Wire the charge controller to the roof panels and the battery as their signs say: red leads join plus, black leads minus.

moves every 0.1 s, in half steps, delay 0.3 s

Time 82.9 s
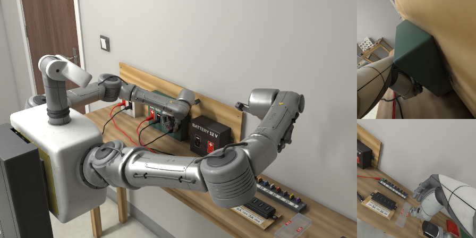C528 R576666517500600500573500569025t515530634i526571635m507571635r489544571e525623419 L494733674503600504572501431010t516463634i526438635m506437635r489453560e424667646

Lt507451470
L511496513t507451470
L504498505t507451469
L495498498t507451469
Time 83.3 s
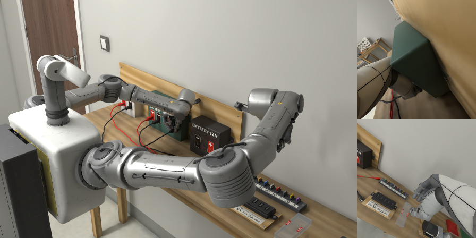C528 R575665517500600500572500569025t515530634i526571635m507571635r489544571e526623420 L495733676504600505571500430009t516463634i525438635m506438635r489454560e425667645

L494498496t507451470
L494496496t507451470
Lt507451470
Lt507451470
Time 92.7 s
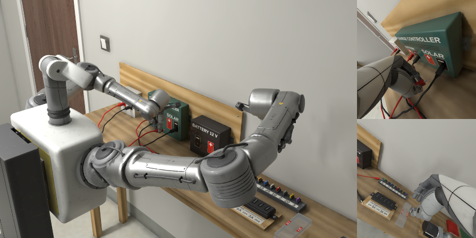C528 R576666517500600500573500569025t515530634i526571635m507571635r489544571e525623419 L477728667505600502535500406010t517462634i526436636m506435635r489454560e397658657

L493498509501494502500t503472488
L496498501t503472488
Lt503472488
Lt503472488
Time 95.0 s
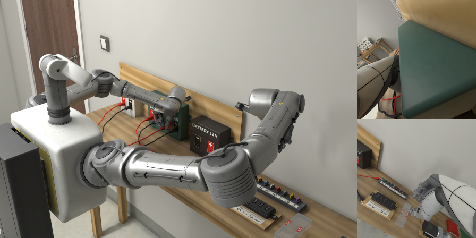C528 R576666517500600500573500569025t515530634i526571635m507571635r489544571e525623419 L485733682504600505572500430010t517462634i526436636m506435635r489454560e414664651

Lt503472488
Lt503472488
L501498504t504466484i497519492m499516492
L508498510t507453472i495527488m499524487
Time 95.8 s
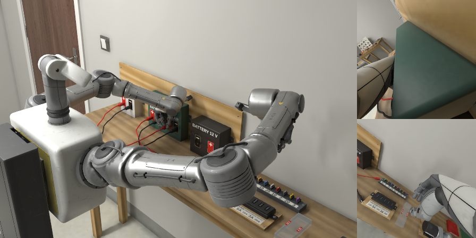C528 R576666517500600500573500569025t515530634i526571635m507571635r489544571e526623419 L486733684504600504572500431009t517462634i526437636m506435635r489454560e416664650

L511500513t508450468
L504500505t508450468
L495500498t508450468
L494500496t508450468
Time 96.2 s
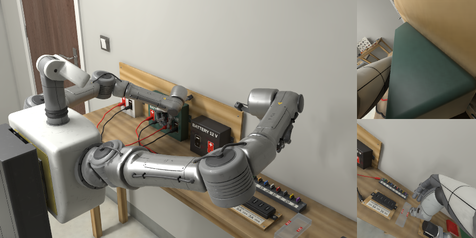C528 R575665517500600500572500569025t515530634i526571635m507571635r489544571e526623420 L487733685505600505572500430009t517461634i525437636m508436635r489454560e417665649

L494500496t508450468
Lt508450468
Lt508450468
Lt508450468
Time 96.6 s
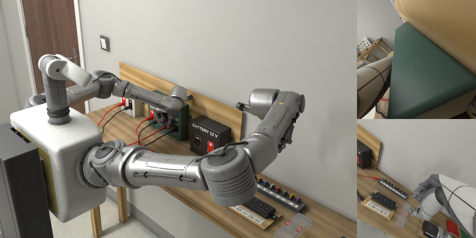C528 R577666518500600500573500569025t515530634i526571635m507571635r489544571e526623420 L486733684505600505572500430009t517461634i526437636m508436635r489454560e416665650

Lt508450468m497525485
L497500497t508450468
L503498503t508450468
L507498508t508450468
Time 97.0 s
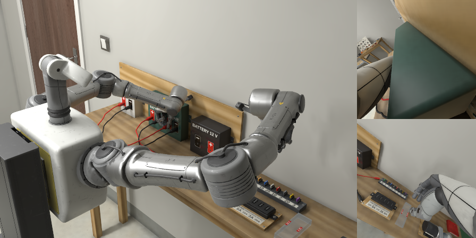C528 R576666517500600500573500569025t515530634i526571635m507571635r489544571e525623419 L486733684505600505572500431009t517461634i526437636m508436635r489454560e416665650

L501498504t508450468
L498500501t505460479i496522490m499520490
L496500499t501485495i499508497m500507497
L495500498t500501500i500499500m501500500
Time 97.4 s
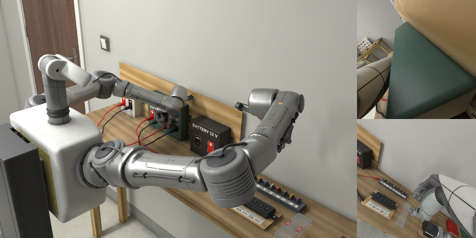C528 R576665517500600500573500569025t515530634i526571635m507571635r489544571e525623419 L487733684505600505572500430009t517461634i526437636m506436635r489454560e417665650

Lm501499500
hold
Lt500500499i500499500m500500499
Lt500502499i500498499m500498499
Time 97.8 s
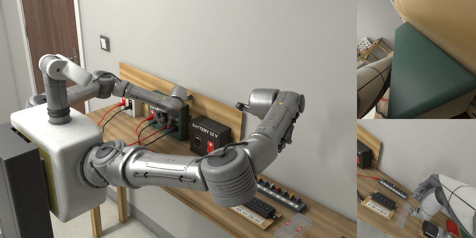C528 R576666517500600500573500569025t515530634i526571635m507571635r489544571e526623419 L486733684505600505572500430013t516463634i526435636m507434636r489454560e416665650

Lt499507499i499494499m500494499r500501503
L495494498t499509500i500493499m500491500r500502506
L492480495t499508500i500496500m500495500r500503507
L493466488500502500500t500502501m500500501r500501506e499476503
L498460471500510500500t500498500i500501500m500503500r500500505
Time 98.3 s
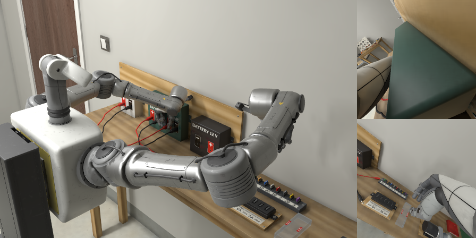C528 R576666517500600500573500569025t515530634i526571635m507571635r489544571e525623419 L486733684505600505572500430019t516466633i526432635m506431635r489454561e416665650

L508462452500520500500t500497500r500500503
L520478437500530500500t500498500i500501500
L527490428500534500500r500500501
L530496425500536500500
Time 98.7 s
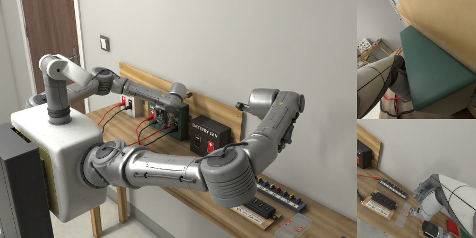C528 R576666517500600500573500569025t515530634i526571635m507571635r489544571e525623419 L486726679505600505568500427027t515471634i526428635m506428635r489456570e413660652

L533496426500538500500e519494493
L532498424500538500500e523492492
L530496425500536500500
L530496425500536500500
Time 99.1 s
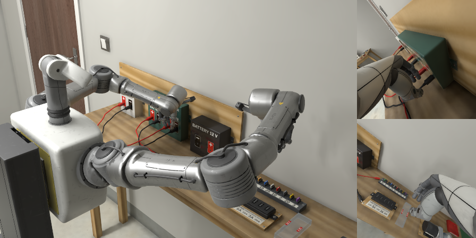C528 R576666517500600500573500569025t515530634i526571635m507571635r489544571e525623419 L492724666506600504550501414025t515470634i526429635m506428635r489456571e414659651

L531496427500536500500
L531498427500536500500
L530498425500538500500e527494488
L530498425500538500500
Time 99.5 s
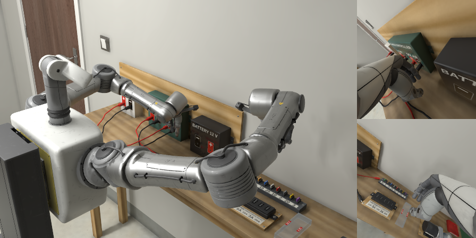C528 R576666517500600500573500569025t515530634i526571635m507571635r489544571e525623419 L499724650506600503525501403025t515470634i525429635m506428635r489456571e418658649

L533496426499536498500
L531498427499536498500
L530500425500538500500
L531500427500538500500e532496482
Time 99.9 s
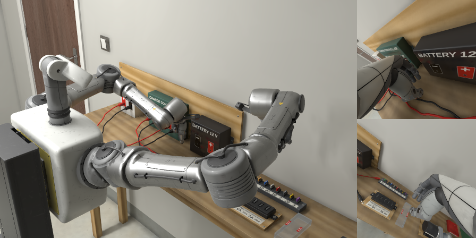C528 R576666517500600500573500569025t515530634i526571635m507571635r489544571e525623419 L506724634507600502497502400025t515470634i525429635m506428635r489456571e424657647

L531498427499536498500
L531498427499536498500
L530500425500536500500
L530500425500536500500e533500475
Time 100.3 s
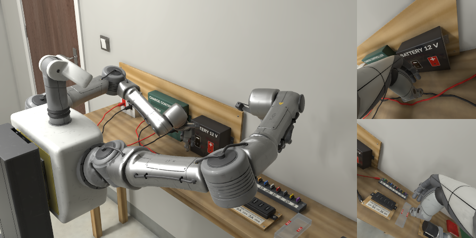C528 R576666517500600500573500569025t515530634i526571635m507571635r489544571e525623419 L514724618507600501469503405025t515470634i526429635m506428635r489456571e430657643

L533500426499538498500e532496478
L533500426499538498500
L531502427500536500500
L531502427500536500500
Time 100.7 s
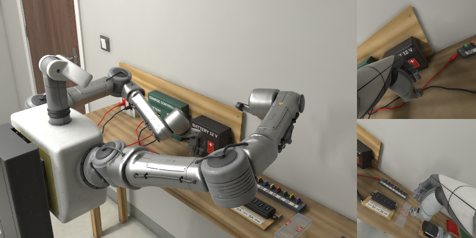C528 R576666517500600500573500569025t515530634i526571635m507571635r489544571e525623419 L521724601506600499445503417025t515470634i526429635m506428635r489456571e437657638

L531502427499536498500e532502471
L531502427499538498500
L532504429499538498500
L531512433499534498500
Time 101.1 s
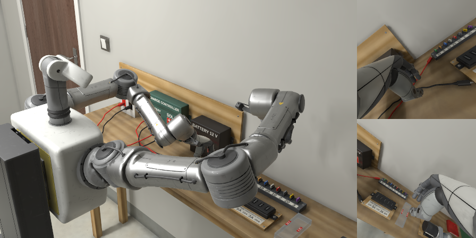C528 R576666517500600500573500569025t515530634i526571635m507571635r489544571e526623419 L529725585506600498424503435025t515470634i526429635m506428635r489456571e443657632

L531524446499530498500
L527542469499520498500e517528477
L520550491499510498500
L510540503499504498500
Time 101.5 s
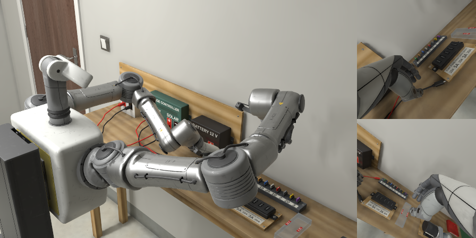C528 R576666517500600500573500569025t515530634i526571635m507571635r489544571e526623420 L536727570505600497409503458025t515470634i526429635m506428635r489456571e450658625

L502526506
L499510504
hold
L497498499500500500500
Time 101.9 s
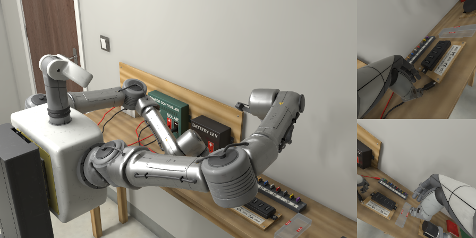C528 R576666517500600500573500569025t515530634i526571635m507571635r489544571e526623420 L541736565505600496405504468025t515470634i526429635m506428635r489456571e452664621

hold
L496498501
hold
L497502499
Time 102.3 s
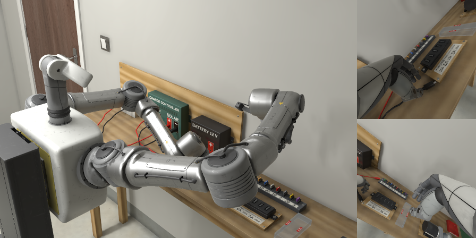C528 R576666517500600500573500569025t515530634i526571635m507571635r489544571e525623419 L541737566505600496405504468025t515470634i526429635m506428635r489456571e452666621

L501512491
L503522484
L502528482
L501528485
